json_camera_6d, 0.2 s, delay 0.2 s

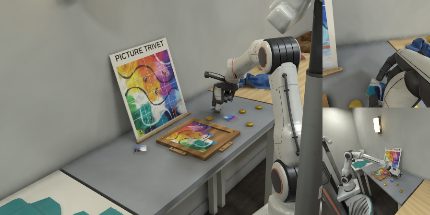R 253 10 1644, -17 89 42, 7 -42 91, 23, tips 24 36 156, 24 97 157, 9 62 93, -14 58 84, -30 58 75. Base. Camera 1528, -8 -91 -40
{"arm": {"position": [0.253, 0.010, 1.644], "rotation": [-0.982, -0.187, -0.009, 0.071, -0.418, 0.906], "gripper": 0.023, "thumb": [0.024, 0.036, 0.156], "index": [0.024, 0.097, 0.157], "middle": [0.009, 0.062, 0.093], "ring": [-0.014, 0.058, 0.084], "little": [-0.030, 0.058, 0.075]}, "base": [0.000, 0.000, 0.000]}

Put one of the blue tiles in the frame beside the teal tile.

{"arm": {"position": [0.241, 0.026, 1.561], "rotation": [-0.962, -0.075, -0.262, -0.216, -0.380, 0.899], "gripper": 0.008, "thumb": [0.026, 0.052, 0.150], "index": [0.027, 0.082, 0.151], "middle": [0.009, 0.064, 0.089], "ring": [-0.015, 0.059, 0.080], "little": [-0.030, 0.059, 0.073]}, "base": [0.000, 0.000, 0.000]}
